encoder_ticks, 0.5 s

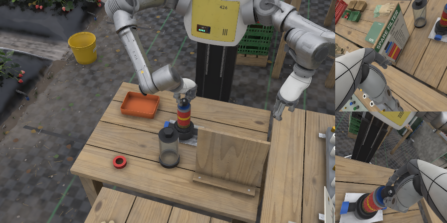R joints 108 37 -122 80 -16 71 57, 551 -26 217, 0 1 -100, -87 49 0, 23, tips 15 31 134, 26 72 135, 5 69 134, -11 43 65. L joints 64 71 -32 107 92 -103 19, 591 364 350, -33 22 -92, -80 44 40, 104, tips 9 10 133, 26 -112 135, 6 -113 135, -11 -43 72. Torso joints 718. Base. Camera 1483 215 1186, -65 -22 -73, -30 95 -2
3280,2471,656,2958,1860,2861,2694,23,15,31,134,26,72,135,5,69,134,-11,43,65,2777,2861,1679,3270,3091,875,2263,104,9,10,133,26,-112,135,6,-113,135,-11,-43,72,718,0,0,2048

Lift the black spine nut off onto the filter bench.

3312,2319,687,2834,1604,3146,2197,9,16,53,127,24,59,132,7,61,131,-11,45,60,2779,2859,1678,3270,3091,874,2266,104,9,10,133,26,-112,135,6,-113,135,-11,-43,72,718,0,0,2048
